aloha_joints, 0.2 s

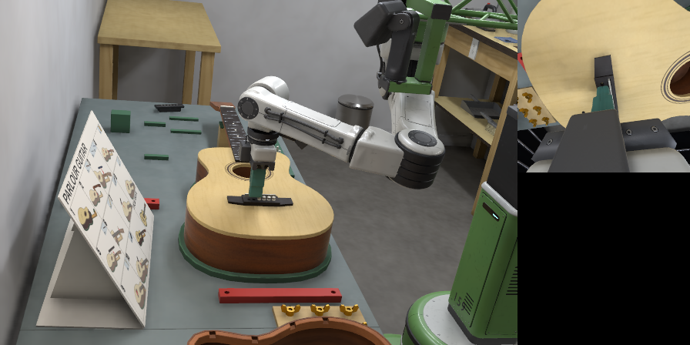R joints -79 80 86 114 -83 -98 -34, 692 148 1002, -1 0 -100, 0 -100 0, 0. Torso joints 446. Base. Camera 969 1390 1624, -20 -89 -41, -98 16 12
[-1.379, 1.398, 1.497, 1.982, -1.445, -1.710, -0.588, 0.00, 0.446, 0.000, 0.000, 0.000]

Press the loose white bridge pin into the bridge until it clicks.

[-1.382, 1.393, 1.502, 1.984, -1.436, -1.706, -0.588, 0.00, 0.445, 0.000, 0.000, 0.000]
